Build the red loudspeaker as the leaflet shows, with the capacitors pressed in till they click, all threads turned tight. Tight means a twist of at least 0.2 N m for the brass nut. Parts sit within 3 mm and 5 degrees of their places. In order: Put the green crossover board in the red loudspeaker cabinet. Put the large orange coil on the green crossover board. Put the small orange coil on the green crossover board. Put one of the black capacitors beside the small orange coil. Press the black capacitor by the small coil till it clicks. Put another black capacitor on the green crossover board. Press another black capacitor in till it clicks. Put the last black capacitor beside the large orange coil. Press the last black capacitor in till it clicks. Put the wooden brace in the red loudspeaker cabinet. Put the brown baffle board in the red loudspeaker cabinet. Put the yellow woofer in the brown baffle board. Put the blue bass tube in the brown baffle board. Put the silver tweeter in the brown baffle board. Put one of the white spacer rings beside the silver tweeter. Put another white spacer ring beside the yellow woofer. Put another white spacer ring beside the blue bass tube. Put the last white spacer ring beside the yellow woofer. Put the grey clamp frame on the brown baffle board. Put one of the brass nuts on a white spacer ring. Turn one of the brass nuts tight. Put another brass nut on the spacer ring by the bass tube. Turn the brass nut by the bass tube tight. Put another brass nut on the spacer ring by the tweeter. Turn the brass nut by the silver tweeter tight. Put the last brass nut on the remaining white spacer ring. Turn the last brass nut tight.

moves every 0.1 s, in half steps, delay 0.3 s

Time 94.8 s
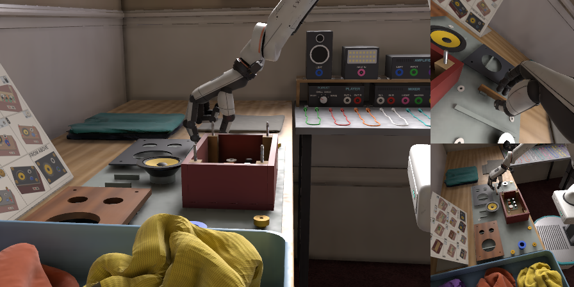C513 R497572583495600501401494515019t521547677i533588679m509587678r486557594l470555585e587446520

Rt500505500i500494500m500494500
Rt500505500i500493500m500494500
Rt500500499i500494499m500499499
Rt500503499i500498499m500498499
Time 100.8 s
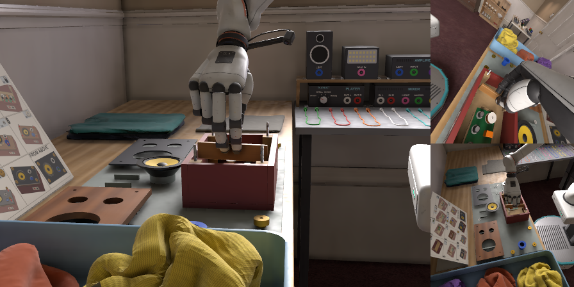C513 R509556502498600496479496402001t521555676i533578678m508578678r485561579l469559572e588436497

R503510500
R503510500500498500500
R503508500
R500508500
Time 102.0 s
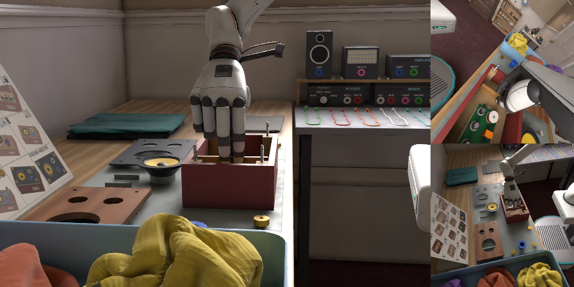C513 R509563502499600496489496401001t521555676i533578678m508578678r485561579l469559572e582439499

R502508501
R503510500
R503510500
R502510501
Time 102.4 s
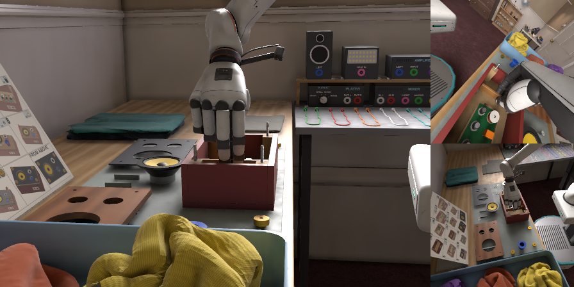C513 R509564502499600496489496401001t521555676i533578678m508578678r485561579l469559572e582440499

R502510501t503535485i497481492m499482490
R503510500
R503508500
R502508501
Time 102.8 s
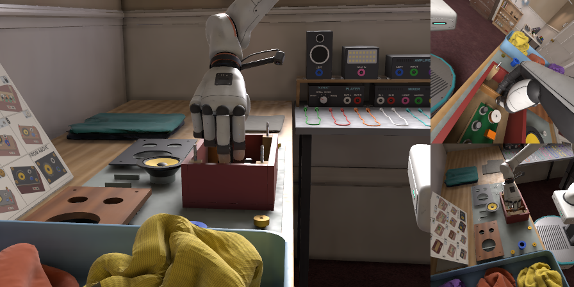C513 R509567502499600496489495401001t521555676i533578678m508578678r485561579l469559572e580441500

R502508501
R502506501
hold
hold
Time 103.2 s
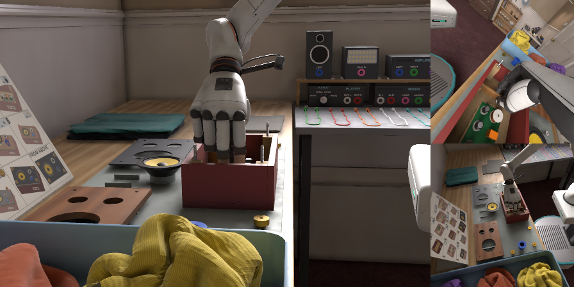C513 R509569502499600496489496401001t521555676i534578678m507577678r485561579l469559572e579441501

hold
Rt501518494i498490497m500490496
R503496500t501500500i500499500m500499500
Rt500499500i500501500m500501500
R502496501t500499499i500502499m500502499
R502496501t500499499i500502499m500502499
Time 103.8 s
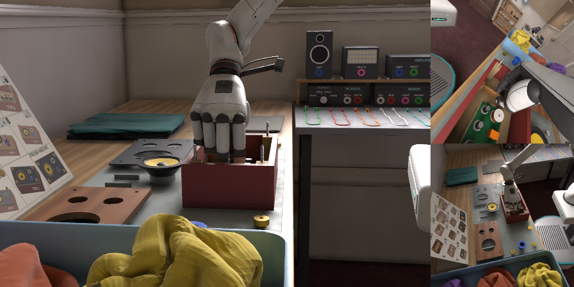C513 R509570502499600496489495401002t521554676i534578678m507578678r485561579l469559572e579441501

R500490500t500498500i500502500m500502500
R500470497t500494500i500507500m500507500r500498505l501498503
R498446496500504500500i500506500m501506500l501497505
R489426492500510500500t500496500i500504500r501496506l501497508
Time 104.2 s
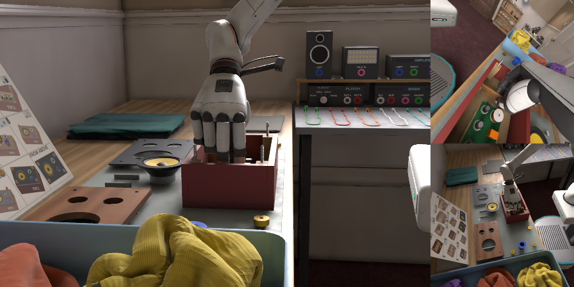C513 R509569502499600496489496401007t521552676i534581678m507581678r485561579l469559572e580441500

R478420486500516500500m501501500r500499507
R467430481500524500500l500500504
R462444474500528500500r500500506l501500502
R459458475500528500500r500500503l501500502
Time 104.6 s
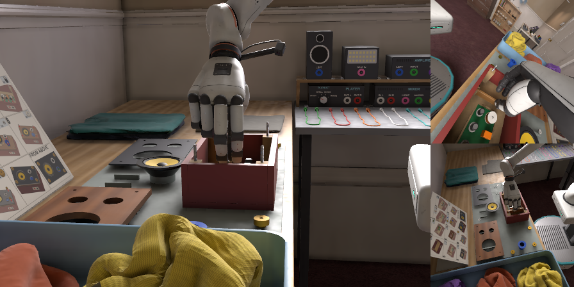C513 R506554500498600496482496402019t521546676i534587678m508587678r486557587l469556580e586436496

R461468476500528500500r500500503l501500502
R471482481500524500500r500500502l500500502
R480492487500516503500
R490498493500508503500
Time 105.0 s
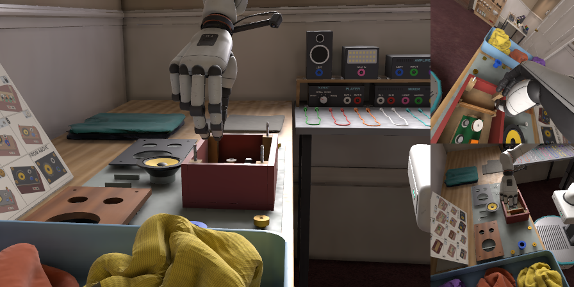C513 R498545495498600497464496407019t521546676i534587678m508587678r486557592l470556583e590434492

hold
hold
hold
hold
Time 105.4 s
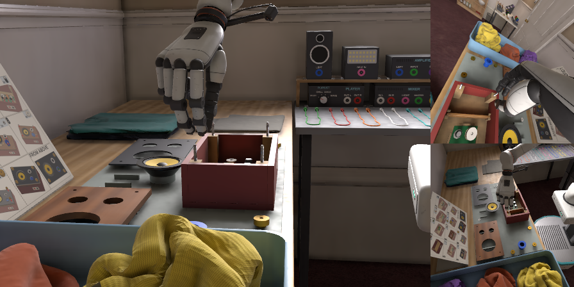C513 R494544493498600497454497411019t521546676i534587678m508587678r486557594l469556584e591433491

hold
R502498501t500489503i501516502m501507501r500500502
Rt498457503i501550497m501534501r499504521l501498510
Rt498430493i501572486m499569490r495536555l499508540
Rt500420474i498577469m497579476r493591558l492557563
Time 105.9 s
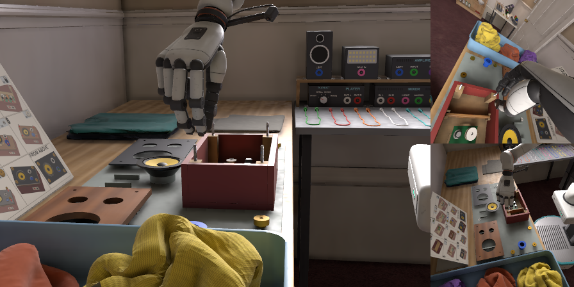C513 R494544493498600497454496411024t521544677i534590678m509588678r486557594l469556584e591433491

Rt500443472i495549473m496561472r496612528l485615529
Rt500471479i495524482m498531480r500583498l486609493
Rt501491491i497507494m499513490r503536489l495561472
Rt502497496r502518490l501515486
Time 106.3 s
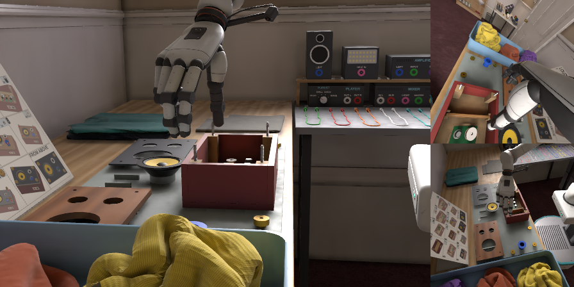C513 R494544493498600497454496411136t520465665i534671659m507664664r480618659l464586644e591433491

R498500499500502500500t501502500i500497503m500497504r501506499l505496504
R487500490500512500500t500509505i500491509m500490510r500497507l504494506
R471500481500522500500t500511511i500488512m500487512r500490511
R457500473500530500500t500512511i500488511m500487511r500489511l501497503
